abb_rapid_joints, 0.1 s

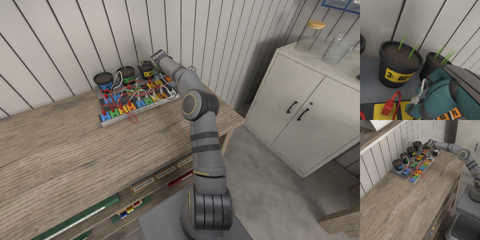R joints 31 55 40 51 -53 40 55, 717 -149 80, 27 17 -95, 76 -64 11, 13, tips 13 21 105, 13 57 105, 6 36 62. Torso joints 479. Base. Head -30 49. Camera 8 119 569, 57 -34 -75, -51 -86 0
MoveAbsJ [31.2,54.7,40.0,50.8,-52.9,40.4,54.7], vmax, fine, tool0;
g_MoveTo 13.3;
Set_thumb [12.9,20.8,104.5];
Set_index [12.8,57.3,105.1];
Set_middle [5.6,36.1,62.3];
Set_torso [479.3];
Set_base [0.0,0.0,0.0];
Set_head [-30.5,48.7];

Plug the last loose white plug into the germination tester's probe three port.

MoveAbsJ [28.8,55.9,39.2,46.0,-53.7,45.0,51.6], vmax, fine, tool0;
g_MoveTo 14.0;
Set_thumb [12.8,20.8,103.5];
Set_index [12.7,57.3,105.3];
Set_middle [5.6,36.1,62.4];
Set_base [0.0,-0.1,0.0];
